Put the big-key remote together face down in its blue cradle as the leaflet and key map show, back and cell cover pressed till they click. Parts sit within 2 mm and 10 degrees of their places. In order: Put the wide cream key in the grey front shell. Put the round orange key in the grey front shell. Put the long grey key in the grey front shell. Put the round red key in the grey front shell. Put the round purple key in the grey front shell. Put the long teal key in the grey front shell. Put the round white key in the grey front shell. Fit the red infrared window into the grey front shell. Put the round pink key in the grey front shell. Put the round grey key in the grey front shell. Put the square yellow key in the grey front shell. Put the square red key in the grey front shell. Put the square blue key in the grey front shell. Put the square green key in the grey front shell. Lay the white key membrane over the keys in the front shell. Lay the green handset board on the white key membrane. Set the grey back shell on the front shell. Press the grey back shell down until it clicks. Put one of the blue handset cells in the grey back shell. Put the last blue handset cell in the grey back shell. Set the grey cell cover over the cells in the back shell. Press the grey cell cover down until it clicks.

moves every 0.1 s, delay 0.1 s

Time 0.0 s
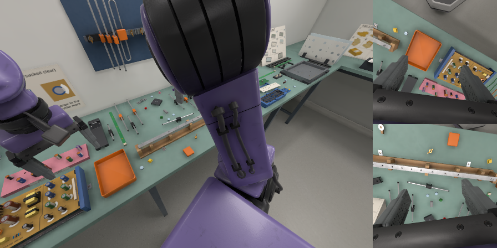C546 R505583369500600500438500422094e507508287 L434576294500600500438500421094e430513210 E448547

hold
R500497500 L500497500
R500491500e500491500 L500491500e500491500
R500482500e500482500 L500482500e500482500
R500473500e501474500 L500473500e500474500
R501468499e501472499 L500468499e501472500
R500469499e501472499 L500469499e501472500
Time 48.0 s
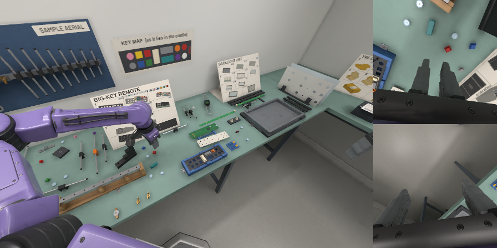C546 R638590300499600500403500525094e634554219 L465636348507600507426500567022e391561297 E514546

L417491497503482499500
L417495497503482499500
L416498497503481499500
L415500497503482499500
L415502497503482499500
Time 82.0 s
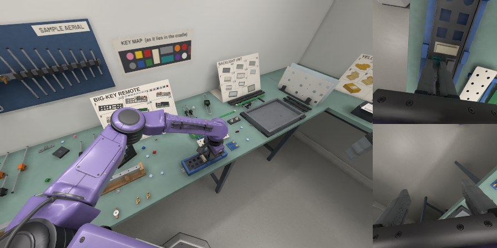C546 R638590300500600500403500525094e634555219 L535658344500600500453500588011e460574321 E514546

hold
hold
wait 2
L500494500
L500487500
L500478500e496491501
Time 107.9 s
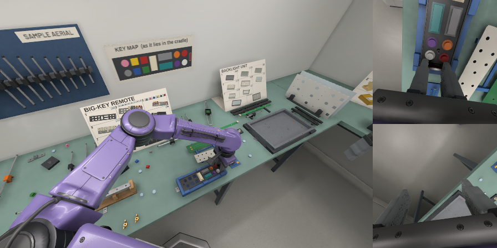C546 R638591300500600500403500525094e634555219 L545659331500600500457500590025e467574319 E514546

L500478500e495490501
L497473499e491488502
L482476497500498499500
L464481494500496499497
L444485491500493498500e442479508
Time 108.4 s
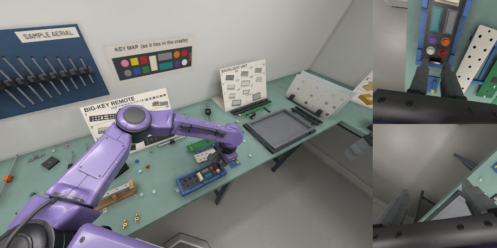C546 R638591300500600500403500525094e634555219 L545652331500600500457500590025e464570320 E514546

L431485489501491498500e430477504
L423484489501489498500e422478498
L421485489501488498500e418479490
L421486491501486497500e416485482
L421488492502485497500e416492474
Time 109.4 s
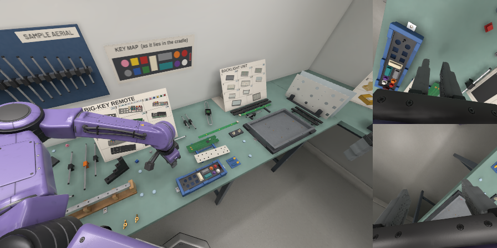C546 R638591300499600500403500525094e634555219 L484639325508599508428501570022e401560306 E514546

L420491504504480497500
L419490506505480498500
L419490508504479498500
L419491510504479499500
L419492512505479499500
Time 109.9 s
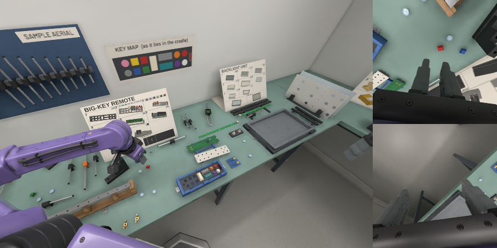C546 R638591300499600500403500525094e634555219 L451635327510598517412501547022e376577273 E514546

L418494514505479500500
L418495515505479500500
L417496517505479500500
L417496519505479500500
L417496521506479500500
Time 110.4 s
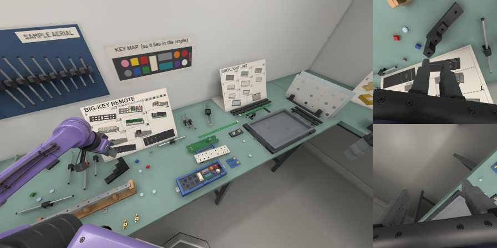C546 R638591300499600500403500525094e634555219 L418632334506596526402501519022e374592247 E514546

L418496522506480501500
L419499524505480501500e502507498
L420504525505481501500e501506506
L422513527505482501500e500504511
L424522527505484502500e499501514
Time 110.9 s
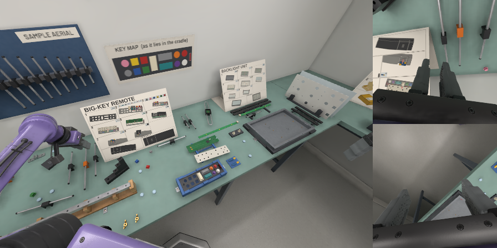C546 R638591301500600500403500525094e634555219 L385630343498594534400501491022e375596243 E514546

L426527528504485502500e499499518
L427529529504486502500e498495525
L428530531504487502500e497490532
L430530531503488502500e497483538
L435528530503490502500
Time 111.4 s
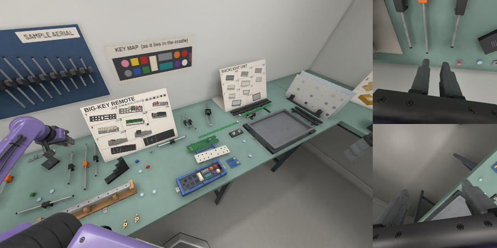C546 R638591300500600500403500525094e634555219 L355641355490592538405502470022e375595252 E514546

L442525528503491502500
L452519522502493502500
L462512517502495502500
L474504509
L485500505501498502500
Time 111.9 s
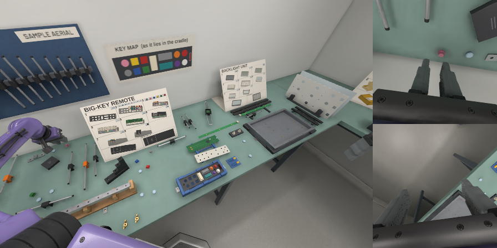C546 R638591300500600500403500525094e634555219 L334651366485591539409502459022e375583270 E514546

L493499501
hold
hold
hold
L499509504
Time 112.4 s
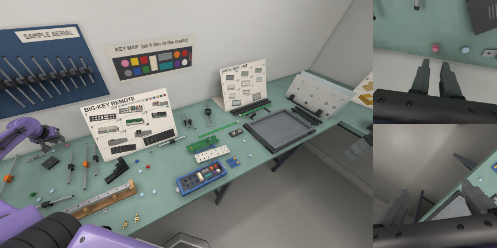C546 R638591300500600500403500525094e634555219 L330651367482590539409501458022e376579274 E514546

L497518508
L495526510500500501500
L496528510
L498525507
L499519502
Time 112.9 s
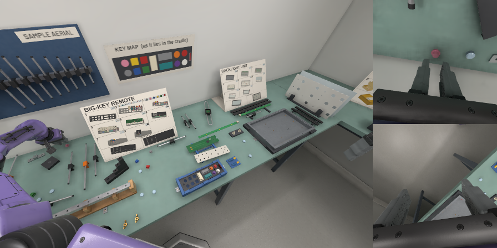C546 R638591300500600500403500525094e634555219 L328658370482590539409500458022e381574285 E514546

L500510500
L500504499
hold
hold
hold
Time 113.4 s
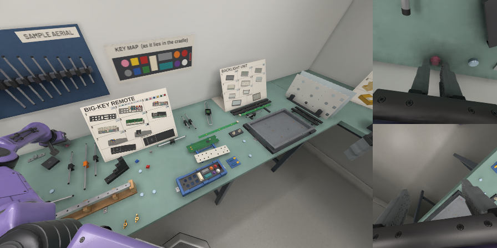C546 R638591301500600500403500525094e634555219 L328663371482590540409500458022e383576289 E514546

hold
L500500499500500500487
hold
hold
hold
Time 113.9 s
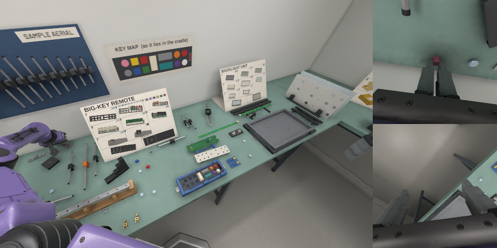C546 R638591300500600500403500525094e634555219 L328663371482590540409500458011e383576289 E514546

L500500500500500500497
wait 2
L500491499
L500482498
L501473494
L504471490
L508472489e479525452
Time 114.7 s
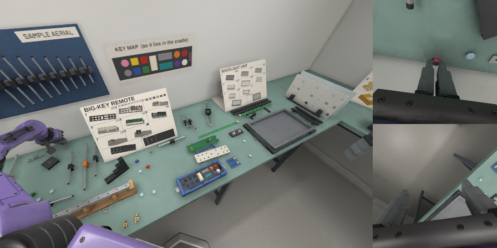C546 R638591300500600500403500525094e634555219 L328657369482590540409500458010e381574285 E514546

L520477488500502499500e484551446
L529480486500503500500e491559447
L538479480500504501500e497552449
L549475473500506502500e501541449
L559472467499507501500e503531450
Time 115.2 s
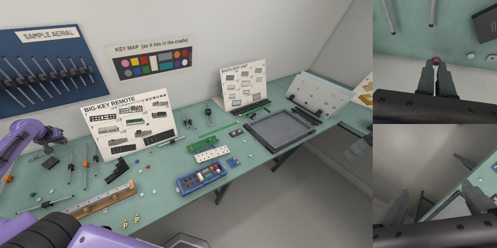C546 R638591300500600500403500525094e634555219 L340649363484590540408501462010e375590264 E514546

L566471464499508501500e505524454
L568473464499509500500e505515459
L570475466498509500500e506512464
L571477468498509500500
L573479470498509500500
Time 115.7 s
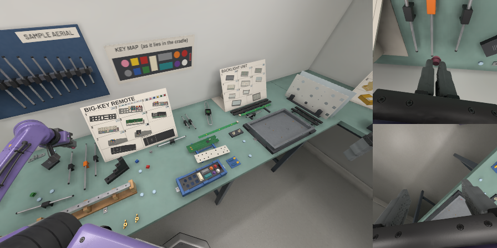C546 R638591301500600500403500525094e634555219 L364639351487590541404499471010e377600245 E514546

L576482474498509499500e501497485
L579485480498510499500e498493495
L581488486498510499500e495489507
L582491490498510499500e492484517
L582494492498509499500e490480527
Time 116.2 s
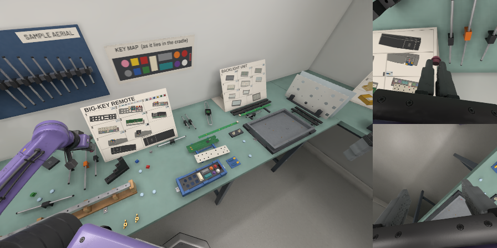C546 R638591301500600500403500525094e634555219 L399631341492591541401498485010e377600240 E514546

L583496493498509499500
L583500493498509499500
L583505493499510499500
L582510492499510499500
L582516491499510499500
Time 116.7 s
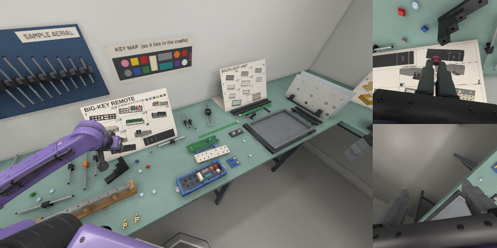C546 R638591300500600500403500525094e634555219 L432630338497591541400498497010e373589255 E514546

L581519489498510500500
L580522486498510500500e533441584
L579524482499510499500e548445583
L577526478500511499500e560455578
L576527473500512498500e568469571
